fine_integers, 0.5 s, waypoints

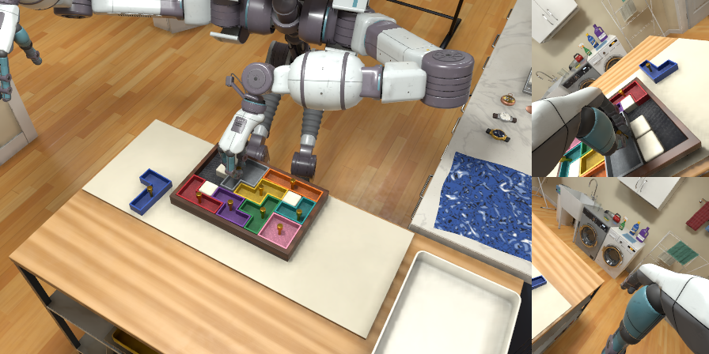R 714 -529 316, 0 0 -100, 100 0 0, 119, tips 21 -14 152, 30 130 154, 6 130 155. L 640 -2 73, 1 9 -100, -97 25 1, 3, tips 21 -45 153, 33 -66 154, 9 -72 154. Base. Camera 1501 301 1092, -63 -16 -76, -27 96 2
71441,-52919,31621,22221,22199,0,11900,2131,-1359,15191,2994,12959,15360,574,13026,15451,63987,-167,7266,-18810,24387,957,348,2057,-4510,15324,3331,-6623,15424,890,-7172,15415,0,0,0

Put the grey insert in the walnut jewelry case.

71436,-52934,31621,22220,22199,-1,11900,2124,-1353,15192,2996,12954,15362,572,13022,15453,64033,-266,6652,-18828,24355,1010,0,2071,-5121,15118,3324,-6429,15347,875,-6774,15232,1,8,0
